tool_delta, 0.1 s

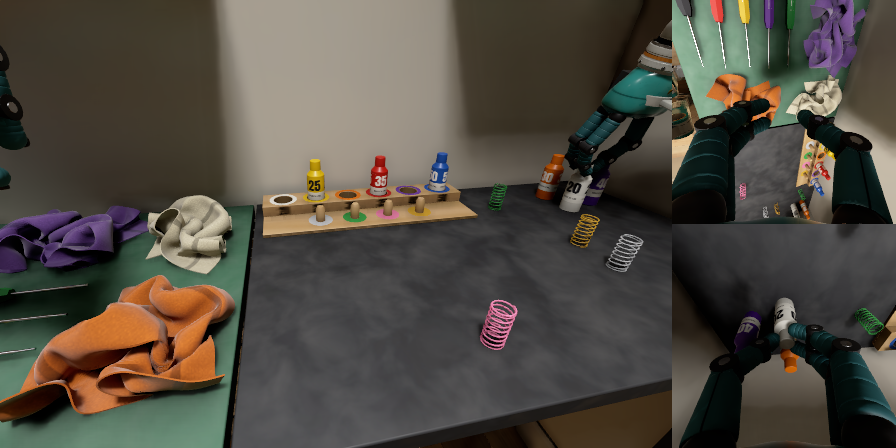R 426 148 482, -4 96 27, -99 -1 -14, 8, tips 0 -12 146, 12 12 146, -12 14 147. L -239 51 201, -6 94 34, -17 -34 92, 30, tips 0 24 145, 12 -24 146, -12 -23 146. Base. Head -14 29. Camera 234, 0 48 88, 100 0 0

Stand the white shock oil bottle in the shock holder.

R499501495500500500492t500509496i500494498m500492498 L500500500500500500499t500500500i500500500m500500500 B500500500
